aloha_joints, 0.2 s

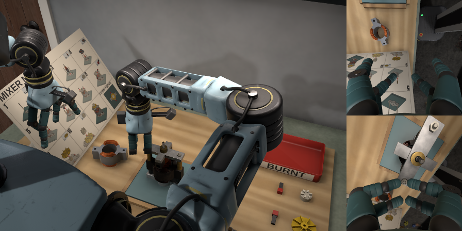R joints 98 20 -101 94 -83 80 50, 451 -20 144, 0 0 -100, -92 -39 0, 9, tips 19 -13 109, 19 12 108, -19 9 108, -19 -9 108. L joints 103 59 -94 123 -80 92 -119, 392 194 211, 0 -1 -100, -100 6 0, 112, tips 19 64 132, 19 -71 129, -19 -24 131, -19 24 131. Torso joints 754. Base. Camera -116 -324 780, 72 27 -64, 34 -94 -1
[1.795, 1.031, -1.643, 2.151, -1.405, 1.600, -2.079, 1.00, 0.019, 0.064, 0.132, 0.019, -0.071, 0.129, -0.019, -0.024, 0.131, -0.019, 0.024, 0.131, 1.704, 0.342, -1.771, 1.645, -1.453, 1.404, 0.881, 0.08, 0.019, -0.013, 0.109, 0.019, 0.012, 0.108, -0.019, 0.009, 0.108, -0.019, -0.009, 0.108, 0.754, 0.000, 0.000, 0.000]

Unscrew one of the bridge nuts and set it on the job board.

[1.794, 1.031, -1.643, 2.152, -1.405, 1.599, -2.079, 1.00, 0.019, 0.064, 0.131, 0.019, -0.071, 0.129, -0.019, -0.024, 0.132, -0.019, 0.024, 0.131, 1.725, 0.318, -1.800, 1.590, -1.425, 1.384, 1.515, 0.09, 0.019, -0.013, 0.109, 0.019, 0.012, 0.109, -0.019, 0.011, 0.108, -0.019, -0.011, 0.108, 0.754, 0.000, 0.000, 0.000]
